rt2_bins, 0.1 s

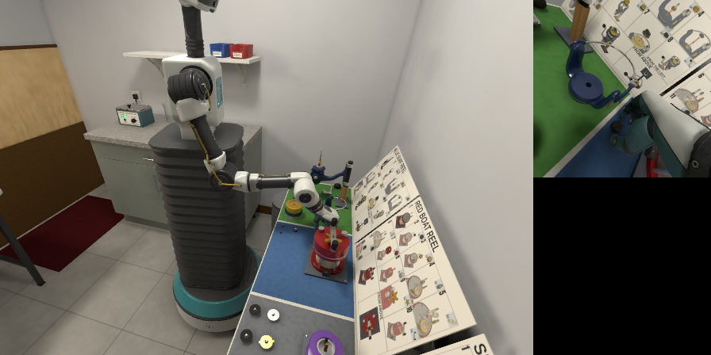R 523 -232 23, 0 0 -100, 99 15 0, 22, tips 15 21 124, 15 72 125, 6 43 75, -10 40 66, -22 39 60. Base. Camera 334 -1015 712, -6 86 -51, 100 8 2

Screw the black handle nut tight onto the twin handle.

0 128 128 127 128 128 128 198 128 128 128 128 128 128 128 128 128 128 128 128 128 128 128 128 128 128
